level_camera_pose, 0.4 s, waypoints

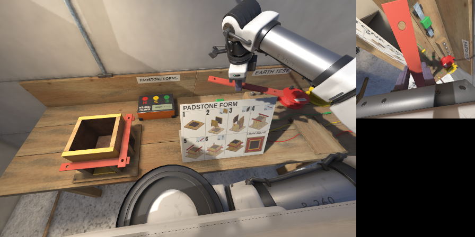R 231 307 395, 38 91 15, 32 -28 91, 30. Base. Camera 648, 0 80 60, 100 0 0
R558577349538591515532472591030 B500500500

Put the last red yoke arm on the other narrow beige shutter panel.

R519581342540591505552472581001
